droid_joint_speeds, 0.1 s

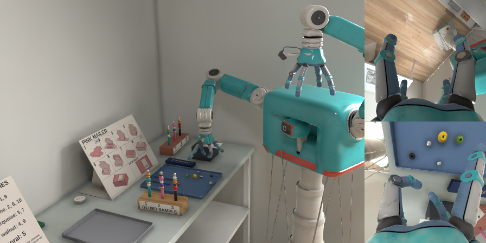R joints 35 101 -54 134 -95 67 -36, 283 -413 908, -1 1 -100, -13 -99 -1, 22, tips 0 -18 111, 96 0 109, 0 18 111, -92 0 112. L joints 150 61 -115 65 -42 115 -45, 401 290 1399, 1 0 -100, 25 -97 1, 126, tips 0 73 123, 73 0 123, 0 -73 123, -73 0 123. Torso joints 463. Base. Camera 1399 1104 1713, -52 -80 -31, -83 55 -4

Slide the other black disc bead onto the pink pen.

[0.07, -0.77, -0.14, -0.05, -0.57, 0.37, 0.25, 0.83, 0.000, 0.000, 0.000, 0.000, 0.000, 0.000, 0.000, 0.000, 0.000, 0.000, 0.000, 0.000, 0.00, 0.00, 0.00, 0.01, 0.00, 0.00, 0.00, 0.00, 0.000, 0.000, 0.000, 0.000, 0.000, 0.000, 0.000, 0.000, 0.000, 0.000, 0.000, 0.000, 0.000, 0.000, 0.000, 0.00]
